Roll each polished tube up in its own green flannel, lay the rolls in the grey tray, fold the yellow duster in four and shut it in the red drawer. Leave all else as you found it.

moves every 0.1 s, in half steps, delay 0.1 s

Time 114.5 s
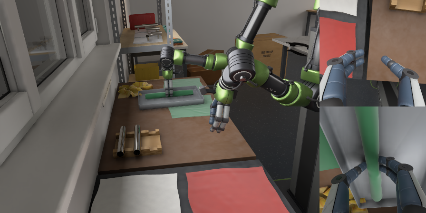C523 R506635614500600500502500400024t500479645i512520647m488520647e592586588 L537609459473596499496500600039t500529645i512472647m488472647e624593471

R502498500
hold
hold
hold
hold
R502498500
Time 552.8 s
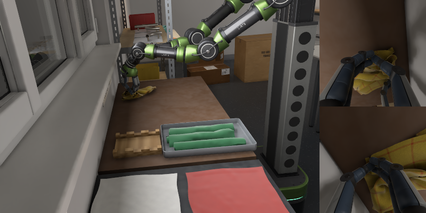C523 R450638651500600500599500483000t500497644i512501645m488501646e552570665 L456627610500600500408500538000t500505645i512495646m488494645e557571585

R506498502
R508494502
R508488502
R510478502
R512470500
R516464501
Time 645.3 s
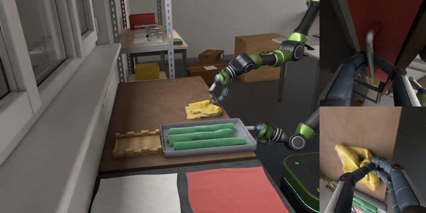C523 R561634570461591488591540510000t500498641i512505647m488497644e675590620 L577662523412533533469406512000t500502641i512498644m488494644e690599523

Lt500486491i500513493m500513494
Lt500485491i500514493m500514493
hold
L506496502
L510496502
L514496503
L516496503
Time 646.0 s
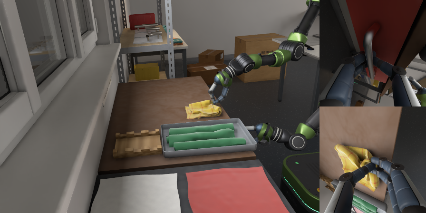C523 R561634570461591488591540510000t500498641i512505647m488497644e675590620 L578662523412533533469406512000t500501640i512499644m488495644e691599523

L516496503
L516496503m500514493
L518496503
L518496503
L518496503
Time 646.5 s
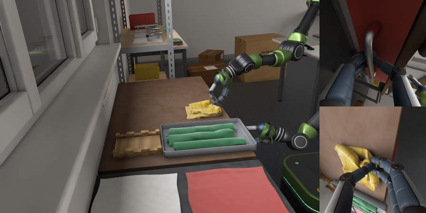C523 R561634570461591488591540510000t500498641i512505647m488497644e675590620 L580662523412533533469406512000t500501640i512499644m488495644e695601524

L516496503
L516496503
L516496503
L514496503
hold
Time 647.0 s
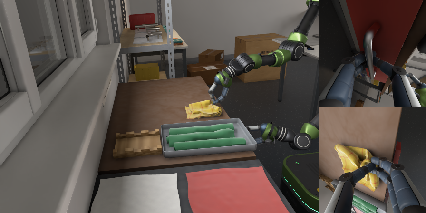C523 R561634570461591488591540510000t500498641i512505647m488497644e675590620 L583662523412533533469406512000t500501640i512499644m488495644e699603525

hold
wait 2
L510496502t500510505i500497503m500495503
L516496503t500501501i500502500m500502500
L526496503t500491495i500509495m500510495
L534496503t500482489i500515491m500517491
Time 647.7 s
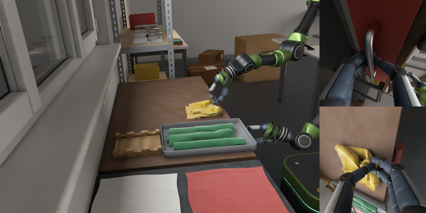C523 R561634570461591488591540510000t500498641i512505647m488497644e675590620 L584661523412533533469406512000t500504643i512498645m488493646e701604526

L544496504
L552496502i500514492
L560496503
L564496503
L566496505
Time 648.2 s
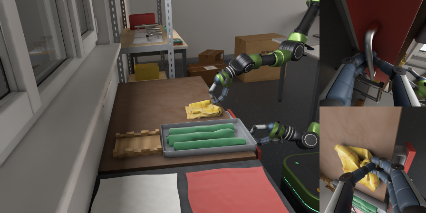C523 R561634570461591488591540510000t500498641i512505647m488497644e675590620 L592661524412533533469406512000t500501640i512499644m488495645e712607530

L568496505
L568496505
L568496505
L568496505
L568496505
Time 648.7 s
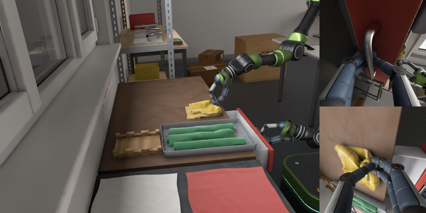C523 R561634570461591488591540510000t500498641i512505647m488497644e675590620 L605661524412533533469406512000t500501640i512499644m488495645e724608534

L568496505
L568496505
L564496505
L562496505
L554496504
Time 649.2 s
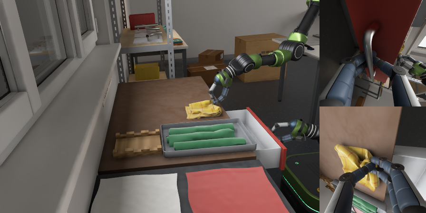C523 R561634570461591488591540510000t500498641i512505647m488497644e675590620 L617661525412533533469406512000t500500640i512499644m488495645e733608539

L548496504
L540496504
L532496503
L522496503
hold
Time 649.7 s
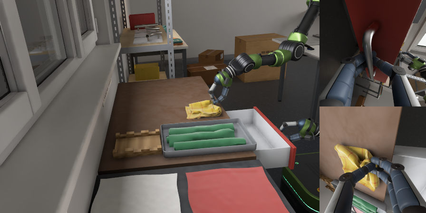C523 R561634570461591488591540510000t500498641i512505647m488497644e675590620 L625661525412533533469406512000t500500640i512499644m488495645e738608543

hold
hold
hold
L506496502
L510496502
L514496503
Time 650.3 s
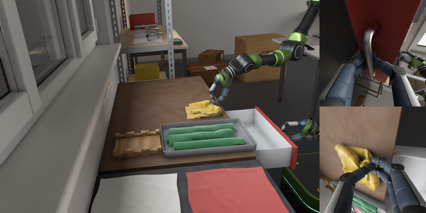C523 R561634570461591488591540510000t500498641i512505647m488497644e675590620 L626661525412533534469406512000t500500640i512499644m488495645e738608543

L518496503
L518496501
L520496501
L518496503
L520496503
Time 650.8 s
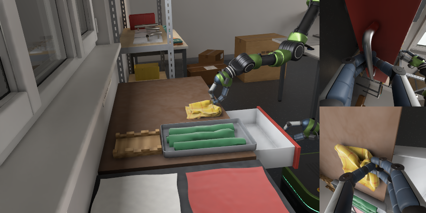C523 R561634570461591488591540510000t500498641i512505647m488497644e675590620 L629661525412533534469406512000t500500640i512499644m488495645e740607545

L520498503
L520498503
L520496503
L518496503
L518496503
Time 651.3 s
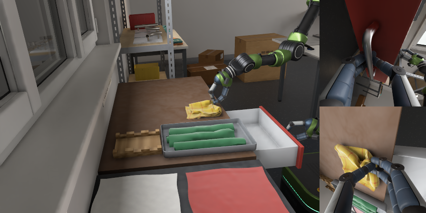C523 R561634570461591488591540510000t500498641i512505647m488497644e675590620 L632661525412533533469406512000t500500640i512499644m488495645e742607547

L518496501
L520496501
L520496503
L520496503
L520496503
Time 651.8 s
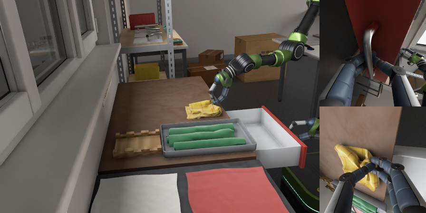C523 R561634570461591488591540510000t500498641i512505647m488497644e675590620 L635661526412533533469406512000t500500640i512499644m488495645e743607548

L520498501
L520496503
L520496503
L520496503
L520496501
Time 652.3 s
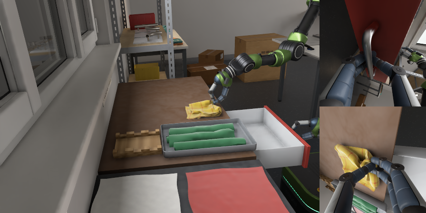C523 R561634570461591488591540510000t500498641i512505647m488497644e675590620 L639661526412533533469406512000t500500640i512499644m488495645e744606550

L518496503
L518496503
L518496503
L520498501
L520498503
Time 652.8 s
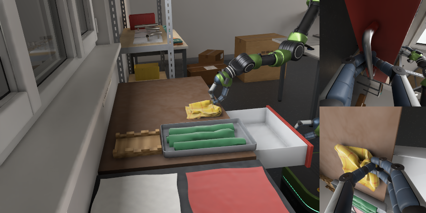C523 R561634570461591488591540510000t500498641i512505647m488497644e675590620 L642661526412533533469406512000t500500640i512499644m488495645e745606552

L520496503
L520496503
L518496501
hold
hold
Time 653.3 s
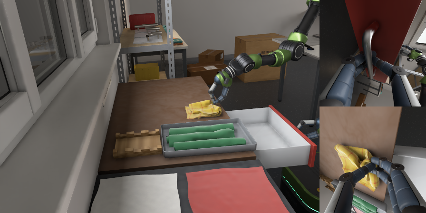C523 R561634570461591488591540510000t500498641i512505647m488497644e675590620 L645661526412533534469406512000t500500640i512499644m488495645e745605554

L504496502
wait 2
Lt500490494i500511495m500511495
Lt500496498i500504498m500504498
Lt500501500i500499500m500499500
Lt500502500i500498500m500498500
Lt500503500i500498500m500498500
Lt500504500i500497499m500497499
Lt500516503i500485501m500487500
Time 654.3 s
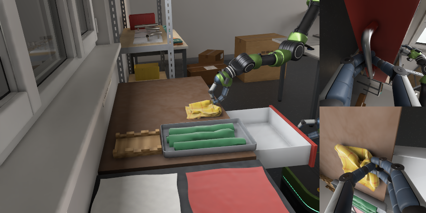C523 R561634570461591488591540510000t500498641i512505647m488497644e675590620 L645661526412533534469406512000t500503641i512496644m488492646e745605555

Lt500520504i500481502m500479500
Lt500519504i500481502m500483501
Lm500491501
Lt500506501m500499501
hold
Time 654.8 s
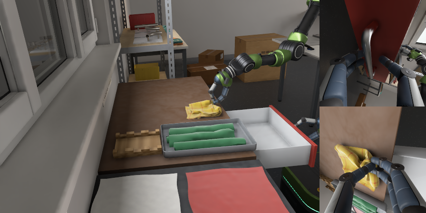C523 R561634570461591488591540510000t500498641i512505647m488497644e675590620 L645661526412533534469406512033t500525645i512476646m488473646e745605555

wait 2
L504498498
L508498496
L516496493
L524494491t500501500
L531492487
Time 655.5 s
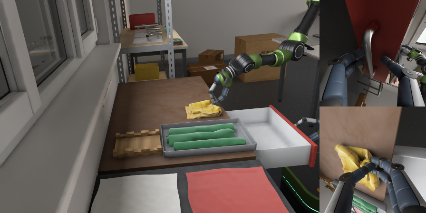C523 R561634570461591488591540510000t500498641i512505647m488497644e675590620 L646661525412533534469406512035t500526645i512475646m488474647e745605556

L537490486500500502500
L539488484
L537486482
L533478477500502500500
L527468473500506500500
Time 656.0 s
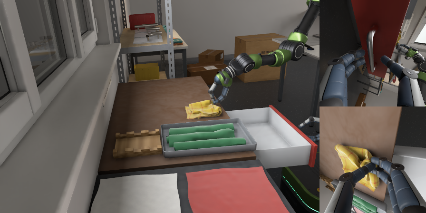C523 R561634570461591488591540510000t500498641i512505647m488497644e675590620 L653659522411532533470405511036t500527645i512474646m488474647e742605560

L519452469500510500500
L510438464500514500500
L500422464500514500500
L489410468500514498500
L473404475498512496500
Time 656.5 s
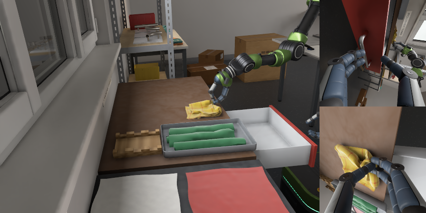C523 R561634570461591488591540510000t500498641i512505647m488497644e675590620 L655647515415533540470406514036t500527645i512474646m488474647e739605560

L455404484496510494500
L430414493494508490500
L410426500493504486500
L392440505491502484500
L382448509489500482500
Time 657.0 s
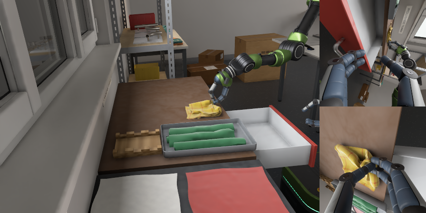C523 R561634570461591488591541510000t500498641i512505647m488497644e675590620 L642632513420541543463409519036t500527645i512474646m488474647e741606555

L375454513489498482500
L373458515489496480500
L375462519489496480500
L379468525487496477500
L384476533485494475500
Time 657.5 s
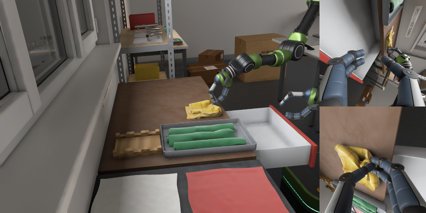C523 R561634570461591488591541510000t500498641i512505647m488497644e675590620 L620625515426554540452416525036t500527645i512474646m488474647e736608542

L392484541483494471500
L398490550483492469500
L402494556483492467500
L403496558483492467500
L403498560481492467500
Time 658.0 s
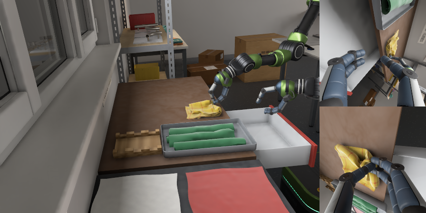C523 R561634570461591488591541510000t500498641i512505647m488497644e675590620 L599623523437572531435430531036t500527645i512474646m488474647e723608534

L403498560481490467500
L403498560481490467500
L403498560481490467500
L405496558483492469500
L412496554483492471500
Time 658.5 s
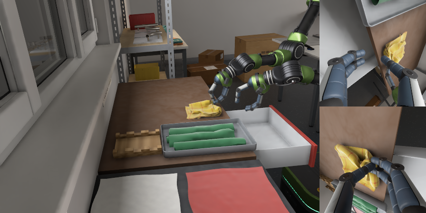C523 R561634570461591488591541510000t500498641i512505647m488497644e675590620 L581624534454587518420451534036t500527645i512474646m488474647e701604533

L424496549485494473500
L440496539489494480500
L459496528493496486500
L477496517494498492500
hold
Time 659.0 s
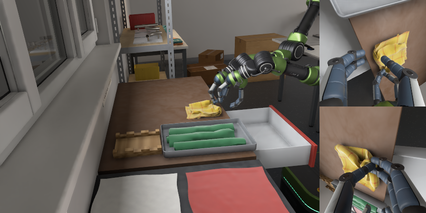C523 R561634570461591488591540510000t500498641i512505647m488497644e675590620 L568624542468594509412466534036t500527645i512474646m488474647e685598535

hold
L500498502
hold
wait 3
L500500502500498496500t500499500
L496504504500498492500
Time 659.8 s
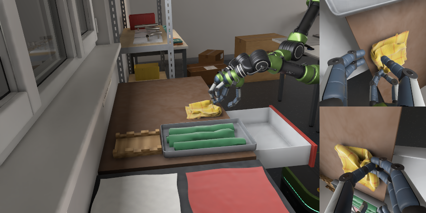C523 R561634570461591488591540510000t500498641i512505647m488497644e675590620 L567624542469595508412468534036t500527645i512474646m488474647e684597535

L488510507499498486500
L482516509499496480500
L480522511499496474500
L478526511499494472500
L482528511499496476500
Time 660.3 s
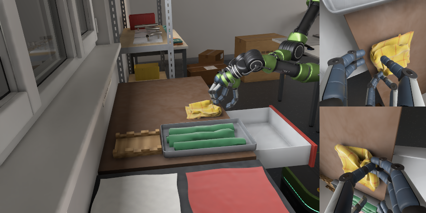C523 R561634570461591488591540510000t500498641i512505647m488497644e675590620 L564627544480598507408479532035t500526645i512474646m488474647e675592536

L486528509499496482500
L492528506498498490500
L496528504
L498526502
L500522502
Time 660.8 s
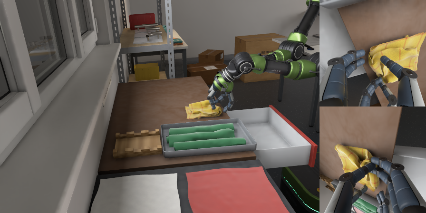C523 R561634570461591488591541510000t500498641i512505647m488497644e675590620 L561633545490599506405488530035t500526645i512474646m488474647e670588536

L500516502
L500512502
hold
L502502500
hold
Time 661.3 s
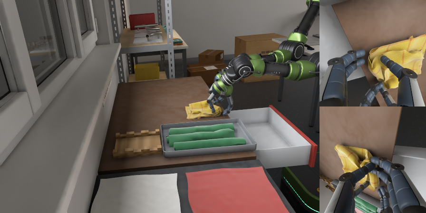C523 R561634570461591488591540510000t500498641i512505647m488497644e675590620 L561636545490599506405488530035t500526645i512474646m488474647e670588537

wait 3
L502500502
L502504502
hold
L502504502t500496500i500503500m500504500
Li500504500m500505500
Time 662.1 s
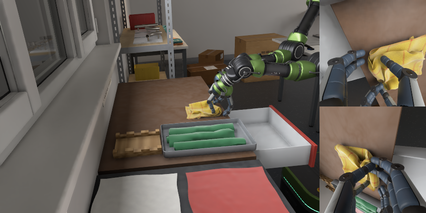C523 R561634570461591488591541510000t500498641i512505647m488497644e675590620 L561637545490599506405488530034t500526645i512475646m488475647e670588537

Lt500496500m500505500
L502500500t500496500i500504501m500505500
Lt500496500i500503501m500505500
Lt500496500i500504500m500505500
Lt500496500i500505500m500505500
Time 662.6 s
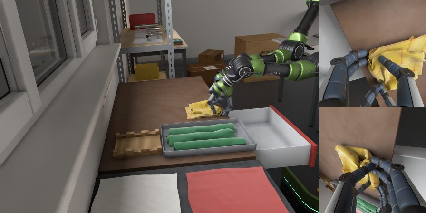C523 R561634570461591488591540510000t500498641i512505647m488497644e675590620 L561637545490599506405488530022t500520645i512480646m488482647e670588537

Lt500496500i500505500m500505500
L502500502t500496500m500505500
Lt500495500i500504500m500505500
Lt500495500i500504500m500505500
Lt500495500i500504500m500505500
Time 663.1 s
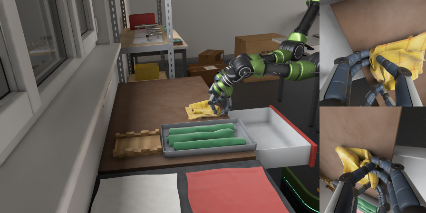C523 R561634570461591488591541510000t500498641i512505647m488497644e675590620 L561637545490599506405488530011t500515646i512486646m488488647e670588537

L502502500t500495500i500505500m500506500
Lt500494500i500505500m500506500
L502502500t500494500i500505500m500506500
L504502500t500499499i500506500m500507499
L504502500i500506500m500507499
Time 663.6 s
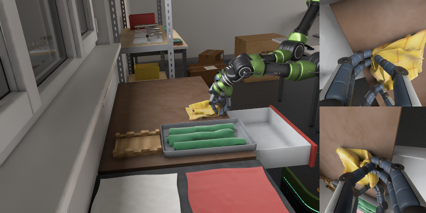C523 R561634570461591488591541510000t500498641i512505647m488497644e675590620 L561637545489599506405488530002t500511647i512491647m488493648e670588537

L504502500i500507500
Li500507499
Lt500492497i500506497m500507497
Lt500480491i500514492m500515492
Lt500470483i500520487m500523486
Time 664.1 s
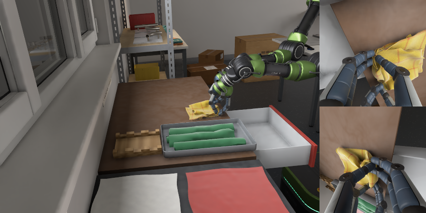C523 R561634570461591488591541510000t500498641i512505647m488497644e675590620 L561637545489599506405488530000t500513646i512497647m488497648e670588536

Lt500470482i500521487m500525485
Li500519488
Li500519489
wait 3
R502496500500500498500 L502496500
R500494500500500496500 L502494500500500502500
R498492500500500490500 L502488500502500506500
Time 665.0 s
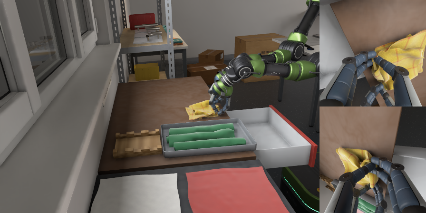C523 R561634570461591488591540510000t500498641i512505647m488497644e675590620 L561637545490599506405488530000t500510645i512499645m488498647e670588537

R498490502501500486500 L500482500502500508500
R496484502501500482500 L500476500501500512500
R496480502501498480500 L498470502503500512500
R496472500501498482500 L498464502503500514500
R494464500501498486500 L496456500501500512500
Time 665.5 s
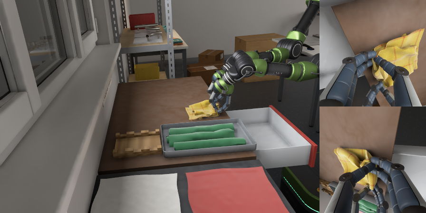C523 R560632570471595489595531510000t500498641i512505647m488497644e670586618 L561633545483598508406482530000t500510644i512499645m488498647e673590536

R494454498 L496450498502500510500
R492446498 L494442498500502508500
R494444498 L494444498500502506500
R494446498500500502500 L492446500
R496458498 L494458500500500504500
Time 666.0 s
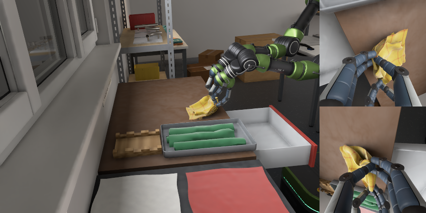C523 R559622569475596489596526511000t500498641i512504647m488497644e666582617 L559623544477597508408476531000t500510644i512499645m488498647e673590536

R498470498 L496468500
hold
R500490500
hold
hold
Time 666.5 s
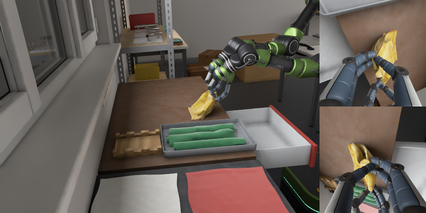C523 R558619569474596489596527511000t500498641i512504647m488497644e666582617 L558619544476597508408475530000t500510644i512499645m488498647e672589536

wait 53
R504492500 L504490498
R506484496498500502500 L506482496
R510470492 L510470490
R515458487 L515456487
R517444481 L519442481
